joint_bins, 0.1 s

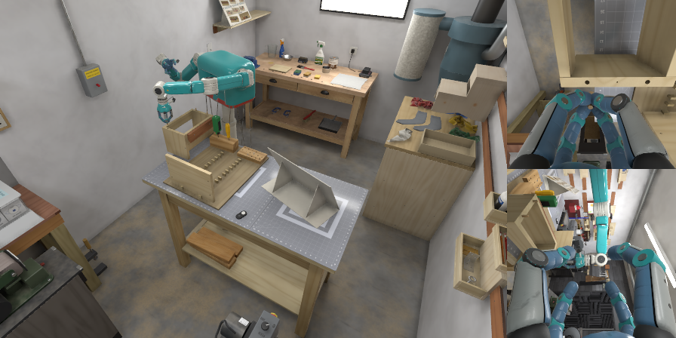R joints 11 44 24 133 126 -69 16, 303 -228 1383, 15 99 -1, 71 -10 69, 55, tips 0 -35 123, 34 0 123, 0 34 123, -34 0 123. L joints 96 31 -85 59 104 -86 17, 572 125 1211, 0 -1 -100, -88 47 -1, 2, tips 0 6 123, 7 0 122, 0 -9 123, -8 0 122. Torso joints 650. Base. Camera 1223 1672 2123, -52 -58 -63, -75 67 0

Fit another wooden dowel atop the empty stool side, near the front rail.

128 128 128 128 128 128 128 112 128 128 128 128 128 128 128 128 128 128 128 128 128 128 128 129 128 128 128 0 128 128 128 128 128 128 128 128 128 128 128 128 128 128 128 128
